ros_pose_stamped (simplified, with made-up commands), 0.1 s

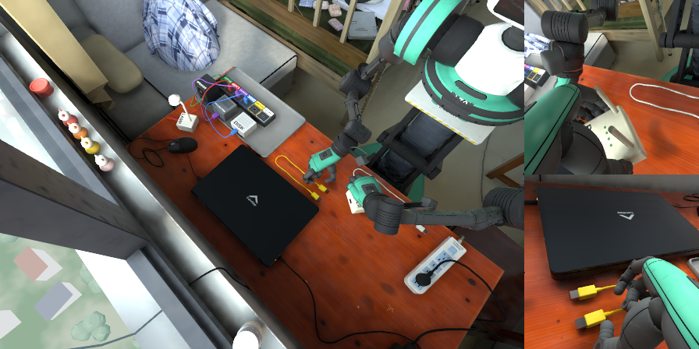R 514 -154 23, 23 29 -93, 78 -62 0, 22, tips 17 21 106, 16 73 108, 6 43 75, -10 40 66, -22 39 60. L 497 -12 124, -10 9 -99, 61 79 1, 63, tips 14 -8 124, 21 -86 125, 4 -86 125, -12 -86 121, -28 -86 110. Base. Camera 878 -27 878, -26 -31 -91, -71 70 -3
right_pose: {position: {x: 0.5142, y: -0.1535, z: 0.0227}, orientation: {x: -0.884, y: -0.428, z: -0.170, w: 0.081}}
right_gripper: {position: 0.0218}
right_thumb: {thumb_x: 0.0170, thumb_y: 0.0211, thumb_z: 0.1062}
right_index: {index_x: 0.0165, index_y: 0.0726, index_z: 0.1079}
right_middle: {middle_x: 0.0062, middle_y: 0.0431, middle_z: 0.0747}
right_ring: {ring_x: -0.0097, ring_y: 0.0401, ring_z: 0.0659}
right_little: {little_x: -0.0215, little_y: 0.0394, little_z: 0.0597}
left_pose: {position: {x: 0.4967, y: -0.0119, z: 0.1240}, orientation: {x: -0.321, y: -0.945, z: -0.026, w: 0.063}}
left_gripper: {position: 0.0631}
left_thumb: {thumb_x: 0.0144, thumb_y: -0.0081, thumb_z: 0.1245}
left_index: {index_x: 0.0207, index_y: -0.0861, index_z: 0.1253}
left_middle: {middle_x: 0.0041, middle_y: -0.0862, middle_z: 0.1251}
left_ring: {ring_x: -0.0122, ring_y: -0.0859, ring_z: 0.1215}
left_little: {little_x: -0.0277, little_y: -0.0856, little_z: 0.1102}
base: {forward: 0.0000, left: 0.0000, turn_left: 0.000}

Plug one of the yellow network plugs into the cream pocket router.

right_pose: {position: {x: 0.5147, y: -0.1424, z: 0.0062}, orientation: {x: -0.885, y: -0.426, z: -0.170, w: 0.080}}
right_gripper: {position: 0.0219}
right_thumb: {thumb_x: 0.0167, thumb_y: 0.0215, thumb_z: 0.1070}
right_index: {index_x: 0.0161, index_y: 0.0726, index_z: 0.1078}
right_ring: {ring_x: -0.0098, ring_y: 0.0403, ring_z: 0.0652}
right_little: {little_x: -0.0214, little_y: 0.0394, little_z: 0.0598}
left_pose: {position: {x: 0.4965, y: -0.0121, z: 0.1245}, orientation: {x: -0.321, y: -0.945, z: -0.026, w: 0.063}}
left_gripper: {position: 0.0479}
left_thumb: {thumb_x: 0.0194, thumb_y: -0.0671, thumb_z: 0.1015}
left_index: {index_x: 0.0203, index_y: -0.0511, index_z: 0.1181}
left_middle: {middle_x: 0.0047, middle_y: -0.0677, middle_z: 0.1217}
left_ring: {ring_x: -0.0122, ring_y: -0.0768, ring_z: 0.1209}
left_little: {little_x: -0.0277, little_y: -0.0876, little_z: 0.1092}
base: {forward: 0.0000, left: -0.0002, turn_left: 0.000}
